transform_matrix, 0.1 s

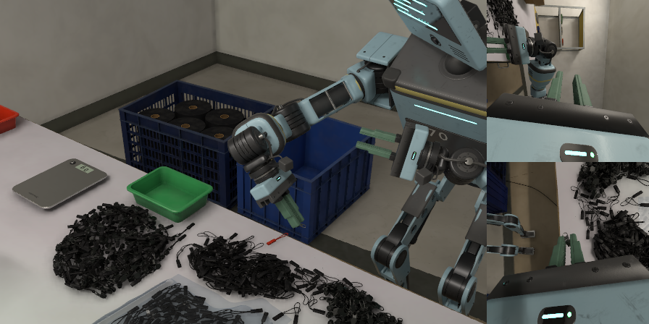R 652 -117 89, -11 63 -77, 98 19 1, 10. L 561 -15 304, 40 -91 15, -25 5 97, 21. Camera 1502 514 865, -63 -59 -51, -68 73 -1
right matrix: -0.149 0.982 -0.113 0.652 0.755 0.186 0.629 -0.117 0.639 0.008 -0.769 0.089; gripper: 0.010
left matrix: 0.883 -0.251 0.398 0.561 0.421 0.047 -0.906 -0.015 0.209 0.967 0.147 0.304; gripper: 0.021

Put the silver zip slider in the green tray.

right matrix: -0.026 1.000 -0.015 0.659 0.781 0.029 0.624 -0.156 0.624 0.004 -0.782 0.093; gripper: 0.008
left matrix: 0.822 -0.318 0.472 0.564 0.471 -0.084 -0.878 -0.027 0.319 0.944 0.081 0.285
